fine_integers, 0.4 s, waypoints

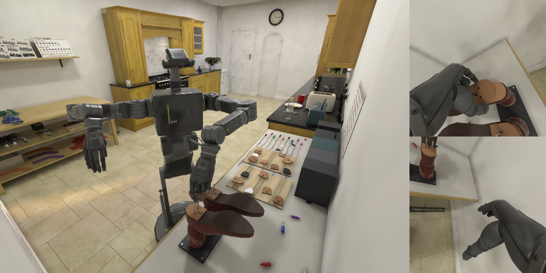R 300 -399 325, 0 0 -100, 100 1 0, 96, tips 15 -12 123, 21 106 124, 4 106 125, -13 107 122, -28 104 102. L 576 -58 283, 0 0 -100, -73 68 0, 37, tips 15 -10 124, 15 -80 125, 6 -45 63, -10 -43 56, -22 -42 51. Base. Camera 1094 -216 778, -85 30 -44, 34 94 0
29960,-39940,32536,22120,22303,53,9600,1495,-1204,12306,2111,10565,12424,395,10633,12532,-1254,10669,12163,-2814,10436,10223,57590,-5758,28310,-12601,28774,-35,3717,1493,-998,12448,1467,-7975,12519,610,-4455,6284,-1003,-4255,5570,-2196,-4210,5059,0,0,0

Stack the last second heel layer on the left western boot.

29972,-39870,32552,22117,22306,62,9600,1492,-1200,12307,2112,10562,12425,393,10631,12533,-1256,10666,12164,-2815,10434,10224,58322,-7161,26200,-11560,29224,-181,2171,1516,-1958,12368,1533,-7069,12448,610,-4463,6286,-1016,-4275,5558,-2157,-4211,5046,0,-1,1
